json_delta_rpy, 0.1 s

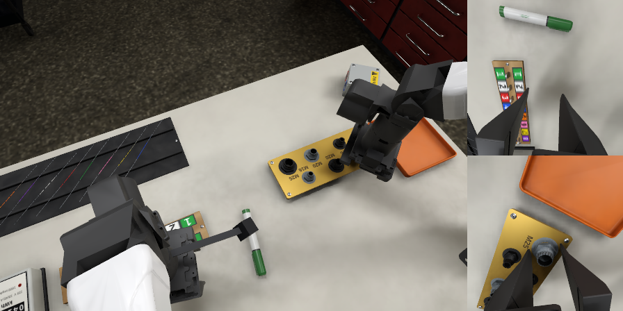R 365 -195 34, 0 -1 -100, -87 -50 0, 47. L 332 246 103, 0 -1 -100, -94 34 -1, 51. Camera 241 217 612, 42 -23 -88, -52 -85 -3

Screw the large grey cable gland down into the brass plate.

{"right": {"position": {"x": -1.0, "y": 0.8, "z": -0.3}, "rotation": {"roll": 0.2, "pitch": 0.1, "yaw": 6.8}}}
